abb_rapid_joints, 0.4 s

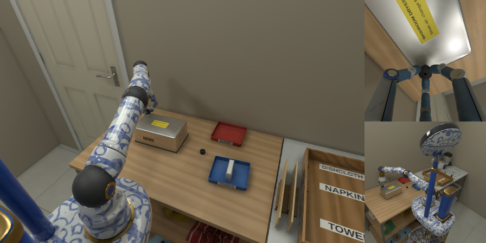R joints -8 72 51 37 -48 83 -85, 660 243 143, 0 1 -100, -52 85 0, 23, tips 0 -19 145, 17 10 145, -17 11 146. Torso joints 589. Base. Camera -167 -409 828, 71 37 -60, 43 -90 -5
MoveAbsJ [-7.7,72.3,51.1,37.4,-48.1,82.6,-85.4], vmax, fine, tool0;
g_MoveTo 23.2;
Set_thumb [0.0,-19.0,145.5];
Set_index [17.2,9.6,145.3];
Set_middle [-16.8,10.9,146.0];
Set_torso [589.3];
Set_base [0.0,0.0,0.0];

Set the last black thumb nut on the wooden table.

MoveAbsJ [-8.0,65.8,52.0,46.4,-46.5,82.4,-61.8], vmax, fine, tool0;
g_MoveTo 8.6;
Set_thumb [0.0,-11.9,142.6];
Set_index [8.7,5.4,142.2];
Set_middle [-8.8,4.0,142.0];
Set_base [-0.1,0.1,0.0];
